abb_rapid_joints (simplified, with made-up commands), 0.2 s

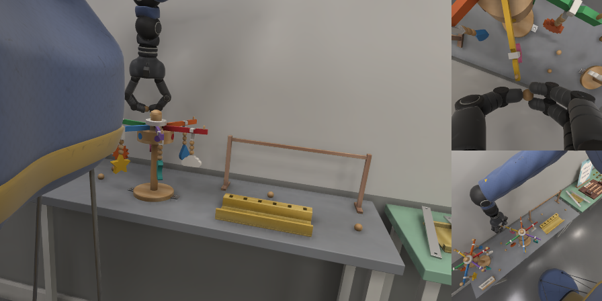R joints 103 9 -113 91 -65 7 62, 805 106 223, 11 5 -99, -35 94 1, 8, tips 0 -18 158, 15 13 159, -15 14 161. Torso joints 780. Base. Camera -210 -390 404, 94 20 -26, 23 -97 9
MoveAbsJ [103.5,9.0,-113.3,90.7,-65.1,7.0,61.8], v10, fine, tool0;
g_MoveTo 8.4;
Set_thumb [0.0,-17.6,158.4];
Set_index [15.2,12.8,159.4];
Set_middle [-15.2,13.8,160.6];
Set_torso [780.2];
Set_base [0.0,0.0,0.0];

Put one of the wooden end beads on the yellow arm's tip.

MoveAbsJ [105.4,10.9,-112.8,93.0,-66.1,8.5,62.1], v200, fine, tool0;
g_MoveTo 5.0;
Set_thumb [0.0,-15.2,157.8];
Set_index [15.2,11.9,159.2];
Set_middle [-15.2,11.0,159.4];
Set_base [0.0,-0.1,0.0];
